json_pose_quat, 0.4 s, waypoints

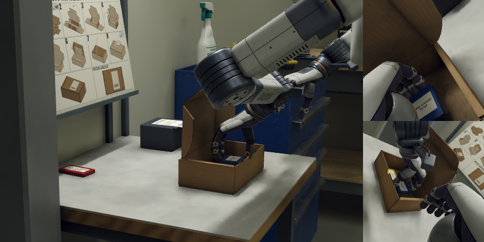R 320 -199 147, 21 23 -95, 62 72 31, 61, tips 15 9 125, 21 85 126, 4 84 125, -12 85 122, -27 87 110. L 425 -25 46, 2 1 -100, -100 2 -2, 52, tips 15 -12 124, 21 -79 125, 4 -79 125, -13 -78 122, -27 -76 109. Base. Camera -64 1410 477, 40 -89 -22, -91 -41 1
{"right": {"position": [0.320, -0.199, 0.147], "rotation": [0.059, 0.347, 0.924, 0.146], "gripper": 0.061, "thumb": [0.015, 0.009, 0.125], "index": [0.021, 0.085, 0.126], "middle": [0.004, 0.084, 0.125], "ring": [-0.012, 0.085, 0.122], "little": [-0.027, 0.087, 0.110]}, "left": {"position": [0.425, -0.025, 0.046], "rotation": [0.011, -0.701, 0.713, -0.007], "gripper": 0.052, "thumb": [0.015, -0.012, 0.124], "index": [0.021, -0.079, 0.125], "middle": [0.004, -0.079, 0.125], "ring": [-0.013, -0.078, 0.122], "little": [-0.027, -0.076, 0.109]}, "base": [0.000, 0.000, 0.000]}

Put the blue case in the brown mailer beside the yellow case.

{"right": {"position": [0.320, -0.198, 0.146]}, "left": {"position": [0.427, -0.024, 0.016], "rotation": [0.011, -0.701, 0.713, -0.009], "gripper": 0.037, "thumb": [0.015, -0.026, 0.123], "index": [0.021, -0.073, 0.124], "middle": [0.004, -0.076, 0.125], "ring": [-0.012, -0.076, 0.121]}}
